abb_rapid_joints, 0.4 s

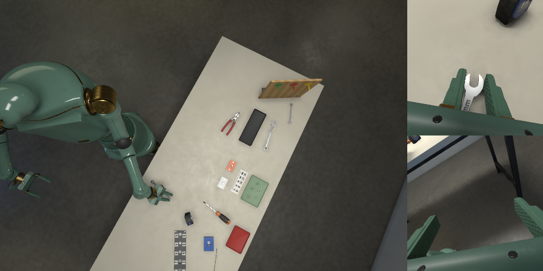R joints -14 39 3 76 137 -65 106, 357 -368 11, 59 69 -42, 67 -71 -23, 110. L joints 25 -6 15 70 113 73 23, 542 392 36, 36 60 -71, 76 -63 -15, 27. Torso joints 453. Base. Camera 416 616 1434, -15 3 -99, 17 98 1
T_ROB_R: MoveAbsJ [-14.2,38.9,2.7,75.6,137.5,-65.0,106.5], vmax, fine, tool0;
T_ROB_R: g_MoveTo 110.0;
T_ROB_L: MoveAbsJ [25.3,-6.5,15.1,70.5,112.6,73.5,23.3], vmax, fine, tool0;
T_ROB_L: g_MoveTo 26.9;
Set_torso [453.5];
Set_base [0.0,0.0,0.0];

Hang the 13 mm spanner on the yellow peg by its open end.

T_ROB_L: MoveAbsJ [27.0,-8.0,9.3,65.7,90.5,80.1,29.4], vmax, fine, tool0;
T_ROB_L: g_MoveTo 0.0;
Set_base [0.1,0.1,0.0];
